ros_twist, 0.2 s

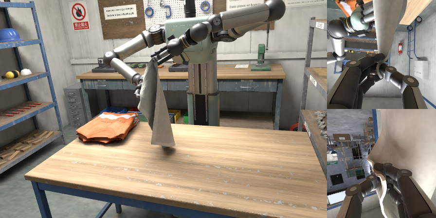R 599 -33 1099, 84 53 -14, -53 85 0, 0, tips 0 -7 146, 23 -5 143, 0 11 149, -23 -2 145. L 563 33 1279, 19 -87 -47, 98 21 0, 0, tips 0 4 142, 23 -3 144, 0 -13 147, -23 -1 144. Base. Camera 1579 657 1449, -81 -48 -33, -49 87 -8

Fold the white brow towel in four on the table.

right_twist: {linear: {x: -0.004, y: -0.022, z: 0.026}, angular: {x: -0.42, y: 0.10, z: 0.15}}
right_gripper: {position: 0.000}
right_thumb: {thumb_x: 0.000, thumb_y: 0.000, thumb_z: 0.000}
right_index: {index_x: 0.000, index_y: 0.000, index_z: 0.000}
right_middle: {middle_x: 0.000, middle_y: 0.000, middle_z: 0.000}
right_ring: {ring_x: 0.000, ring_y: 0.000, ring_z: 0.000}
left_twist: {linear: {x: 0.002, y: 0.019, z: 0.001}, angular: {x: 0.23, y: -0.08, z: 0.04}}
left_gripper: {position: 0.000}
left_thumb: {thumb_x: 0.000, thumb_y: 0.000, thumb_z: 0.000}
left_index: {index_x: 0.000, index_y: 0.000, index_z: 0.000}
left_middle: {middle_x: 0.000, middle_y: 0.000, middle_z: 0.000}
left_ring: {ring_x: 0.000, ring_y: 0.000, ring_z: 0.000}
cmd_vel: {linear: {x: 0.000, y: 0.000}, angular: {z: 0.00}}
